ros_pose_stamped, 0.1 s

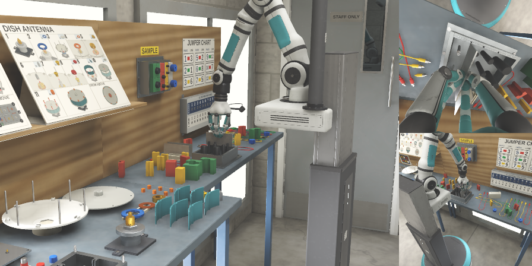R 426 -26 114, 2 6 -100, 50 86 6, 5, tips 0 -14 145, 7 -2 150, 5 8 147, -6 7 147, -11 -5 146. Base. Camera -515 1938 540, 46 -87 -19, -88 -47 0
pose: {position: {x: 0.4258, y: -0.0259, z: 0.1136}, orientation: {x: -0.261, y: -0.965, z: -0.033, w: 0.001}}
gripper: {position: 0.0051}
thumb: {thumb_x: 0.0000, thumb_y: -0.0135, thumb_z: 0.1455}
index: {index_x: 0.0070, index_y: -0.0020, index_z: 0.1498}
middle: {middle_x: 0.0047, middle_y: 0.0077, middle_z: 0.1471}
ring: {ring_x: -0.0057, ring_y: 0.0072, ring_z: 0.1474}
little: {little_x: -0.0114, little_y: -0.0055, little_z: 0.1464}
base: {forward: 0.0000, left: 0.0000, turn_left: 0.000}

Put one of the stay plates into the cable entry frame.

pose: {position: {x: 0.4252, y: -0.0267, z: 0.1129}, orientation: {x: -0.262, y: -0.964, z: -0.039, w: 0.013}}
gripper: {position: 0.0000}
thumb: {thumb_x: 0.0000, thumb_y: -0.0021, thumb_z: 0.1390}
index: {index_x: -0.0154, index_y: 0.0051, index_z: 0.1355}
middle: {middle_x: -0.0071, middle_y: -0.0089, middle_z: 0.1340}
ring: {ring_x: 0.0068, ring_y: -0.0097, ring_z: 0.1329}
little: {little_x: 0.0046, little_y: 0.0043, little_z: 0.1360}
base: {forward: -0.0003, left: -0.0001, turn_left: 0.000}
